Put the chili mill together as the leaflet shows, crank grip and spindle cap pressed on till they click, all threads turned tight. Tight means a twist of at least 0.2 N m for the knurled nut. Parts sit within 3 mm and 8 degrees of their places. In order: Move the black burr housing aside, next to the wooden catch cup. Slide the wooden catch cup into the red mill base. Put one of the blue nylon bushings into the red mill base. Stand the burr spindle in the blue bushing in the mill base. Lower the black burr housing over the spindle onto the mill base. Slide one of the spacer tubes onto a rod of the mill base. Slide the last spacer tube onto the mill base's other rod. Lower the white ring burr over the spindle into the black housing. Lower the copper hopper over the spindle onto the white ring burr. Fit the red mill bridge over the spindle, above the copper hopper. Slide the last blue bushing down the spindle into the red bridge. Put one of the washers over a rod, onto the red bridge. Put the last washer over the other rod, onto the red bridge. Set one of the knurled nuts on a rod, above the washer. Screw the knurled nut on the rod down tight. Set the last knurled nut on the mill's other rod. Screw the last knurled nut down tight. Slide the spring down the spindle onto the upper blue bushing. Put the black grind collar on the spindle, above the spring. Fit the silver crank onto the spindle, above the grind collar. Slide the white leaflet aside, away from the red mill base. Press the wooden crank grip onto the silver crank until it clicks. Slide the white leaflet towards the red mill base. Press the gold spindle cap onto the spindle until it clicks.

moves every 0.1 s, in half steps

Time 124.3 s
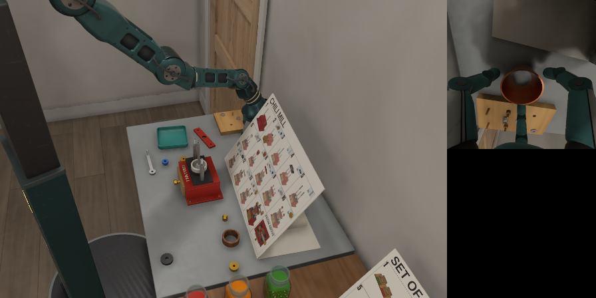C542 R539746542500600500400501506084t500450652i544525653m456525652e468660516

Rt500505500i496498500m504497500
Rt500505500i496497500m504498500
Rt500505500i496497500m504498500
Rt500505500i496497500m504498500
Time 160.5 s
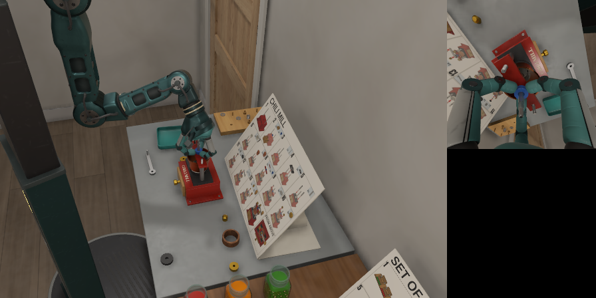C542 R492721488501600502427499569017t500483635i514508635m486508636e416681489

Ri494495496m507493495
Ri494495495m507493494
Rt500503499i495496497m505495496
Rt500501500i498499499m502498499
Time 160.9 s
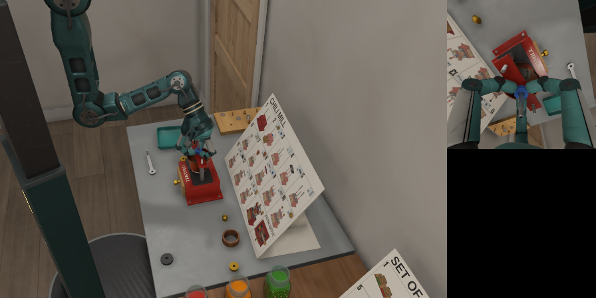C542 R492721488501600502427499569017t500483635i514508635m486508635e416681489

Rt500499500i501500500m500500501
Rt500498500m499501500
Rt500498500i501501500m498501500
Rt500497500i502501500m498501500
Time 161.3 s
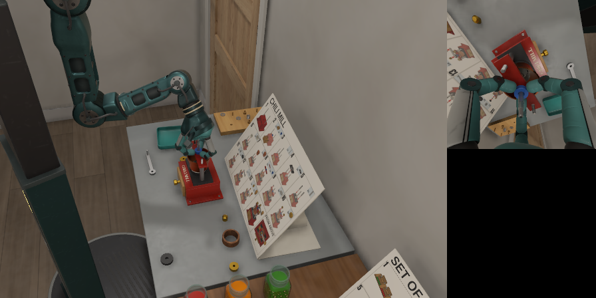C542 R492721488501600502427499569020t500481635i516509635m484509635e416681489

Rt500494500i505503500m495503500
Rt500493502i505503501m494503501
Rt500494502m494504502
Rm495503502
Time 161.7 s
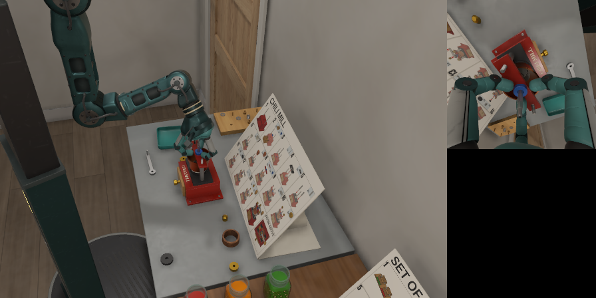C542 R492721488501600502427499569031t500476635i521512636m480512636e415681489

R502496499t500496502
R502474499t500497502
R503448501m499500500
R503432501t500502500m502499500
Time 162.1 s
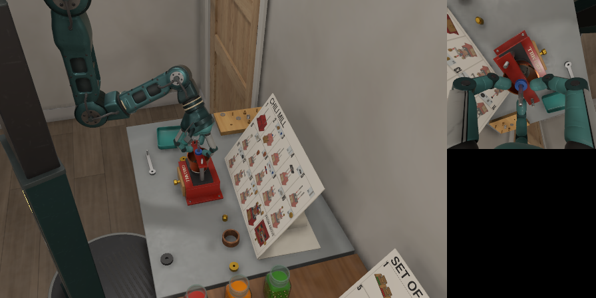C542 R492715488501600502427499569036t500472637i521512636m477514637e417681490

R507430506498496501500t500503499
R531448531497478503500
R557474560495460504500
R569498581495450504500
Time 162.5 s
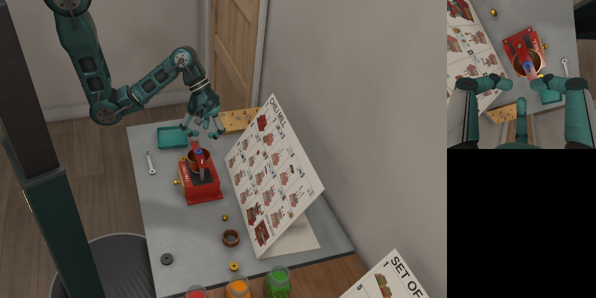C542 R498704494499600499418500557033t500475636i521512636m478512637e428680492

R569516592497448503500
R561524599499448503500
R552528604498448501500
R542530606500450500500
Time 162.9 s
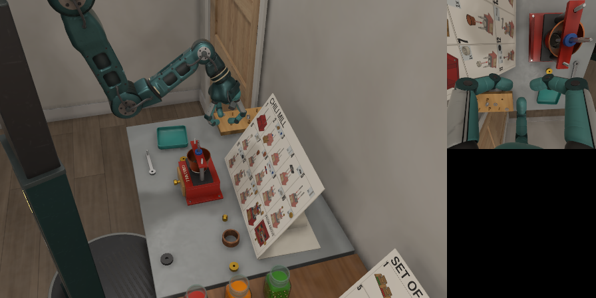C542 R511709515498600495402499521033t500475636i521512636m479512637e439678498

R534532609502454499500
R527534612502456499500
R521536612502456499500
R512538611504458499500
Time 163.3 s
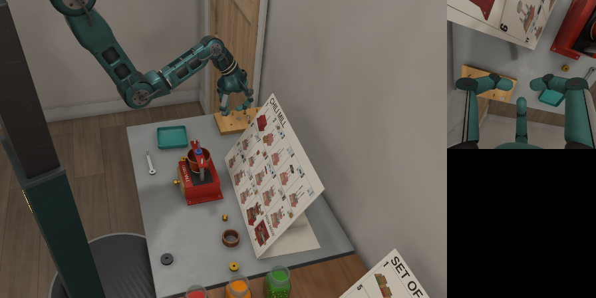C542 R517716539498600494401498488033t500475636i521512636m479512637e446674507

R503540612506460498500
R494542609506462500500
R489548607506464500500
R483558603506466500500
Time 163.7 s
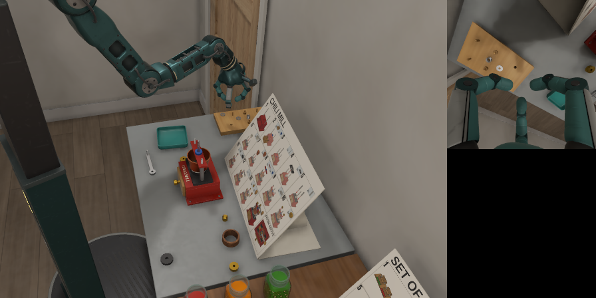C542 R517725562500600496408498460033t500475636i521512636m479512637e450671515

R477568592506470500500
R475576569506478500500
R476580545506484500500
R484568521504492499500
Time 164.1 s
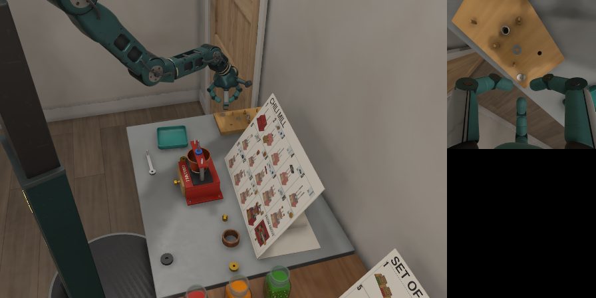C542 R512740578500600499417499444033t500475636i521512636m479512637e452666523

R491550504
R497526499502500499500
hold
hold
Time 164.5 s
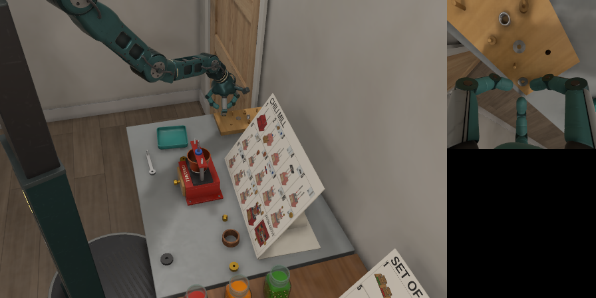C542 R511747579500600500418500443033t500475636i521512636m479512637e453665525

hold
hold
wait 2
R499514498i499499500m501499499
R499528496t500502499i496498498m504497498
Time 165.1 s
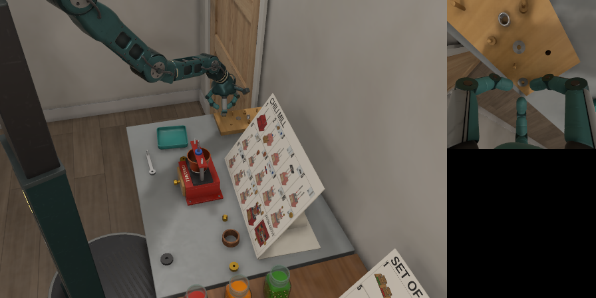C542 R511748579500600500418500443032t500475636i521512636m479512637e453665525

R501528497t500499500i499500500m501499499
R502520499t500502499i496498498m504498498
R500510500t500501501i501501501m499501501
hold
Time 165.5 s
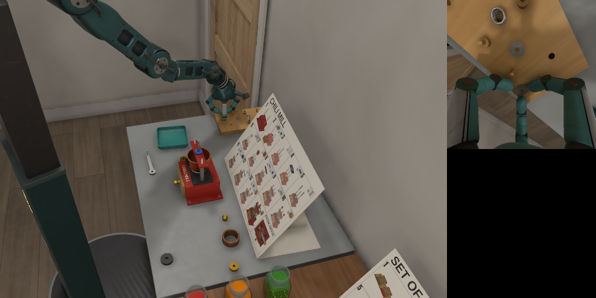C542 R511752578500600500418500443027t500477635i518510635m482511635e456663527

R497502499
hold
Rt500502501i498499501m502499501
Rt500505500i496498500m504498500
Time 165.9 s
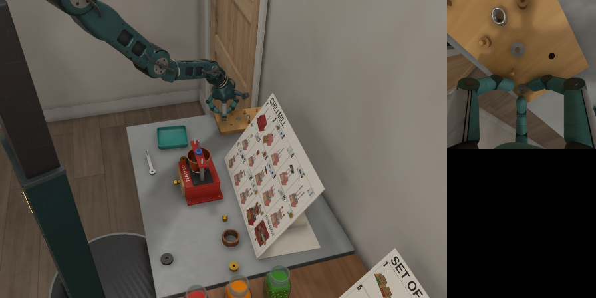C542 R511752579500600500418500443027t500478636i519511636m481511636e455663527

Ri496498500
Rt500504500i496498500m504498500
Rt500503500i496498500m504498500
Rt500503501i496498501m504498501
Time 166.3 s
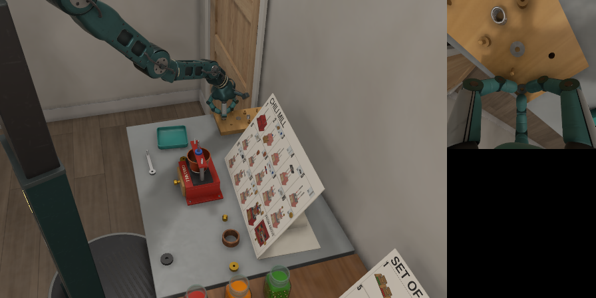C542 R511752579500600500418500443016t500484636i514508636m486508636e455663527

Rt500503501i496498501m504498501
Rt500504500i496498500m504498500
Rt500500498i498499498m502499498
Rt500502497i496497496m504497496
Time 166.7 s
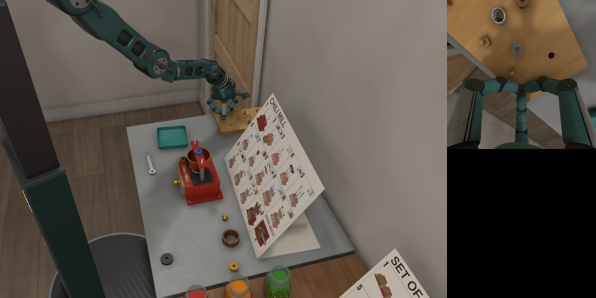C542 R511752578500600500418500443014t500484636i513507637m487507637e455663527

hold
R499498498
R499492498
R500488500
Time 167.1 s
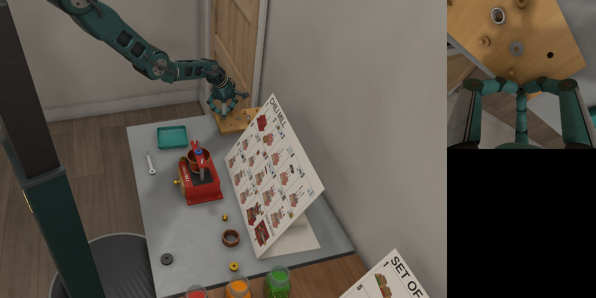C542 R511751578500600500418500443014t500484636i513507636m487507636e455664526

R500486500
R500484500
R502480499
R506466493500502500500
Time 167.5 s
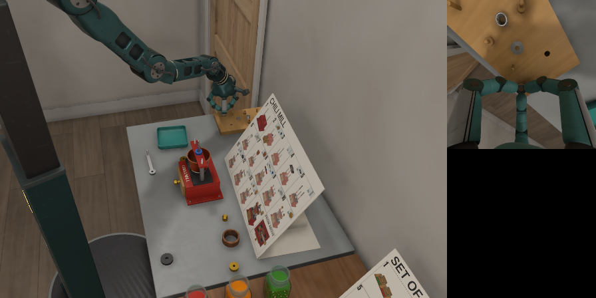C542 R511747578500600500418500443014t500484636i513507636m487507636e453665525

R513450482500506500500
R517436453497516499500
R517430421496524500500
R511434398496530501500
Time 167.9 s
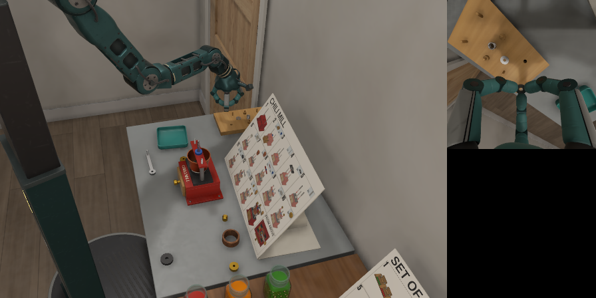C542 R514733566501600499411500454014t500484636i513507636m487507636e449670517

R505442387496534501500
R497450384496536500500
R488454383496538500500
R477456382498540501500
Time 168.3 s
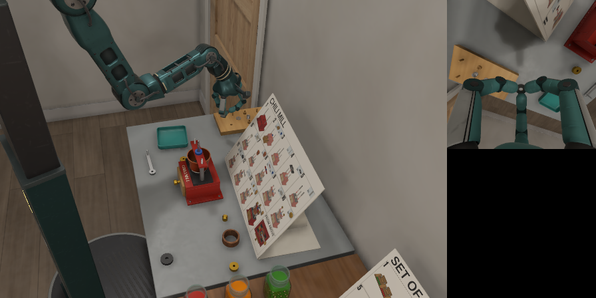C542 R513722541500600497402500480014t500484636i513507636m487507636e442676505

R467456384498540501500
R458458388498542501500
R450460389498544501500
R441464394500544500500
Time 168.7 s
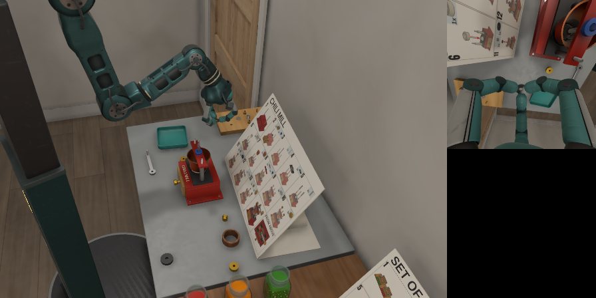C542 R503713517500600498401500511014t500484636i513507636m487507636e431680496

R432468399500544500500
R431484413503542501500
R437502428503538501500
R460522457500524500500
